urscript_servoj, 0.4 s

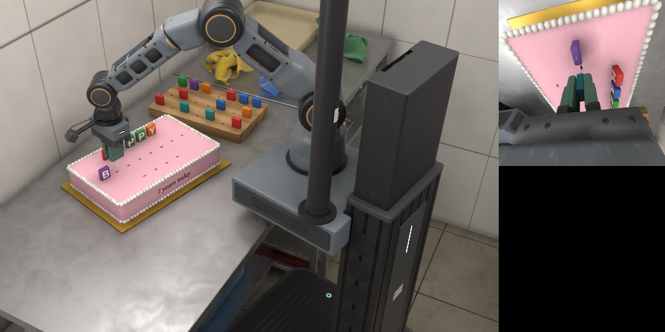R joints -39 41 87 0 52 132, 463 327 130, 0 0 -100, 100 -5 0, 11. Torso joints 540. Base. Camera -643 1088 1082, 52 -60 -61, -76 -65 0
servoj([-0.6819, 0.7099, 1.5257, 0.0016, 0.9027, 2.3015])
rq_move(225)
set_torso([0.540])
set_base([0.000, 0.000, 0.0000])

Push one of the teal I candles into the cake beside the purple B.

servoj([-0.6841, 0.7417, 1.5338, 0.0015, 0.8628, 2.3124])
rq_move(255)
set_base([0.000, 0.000, 0.0002])
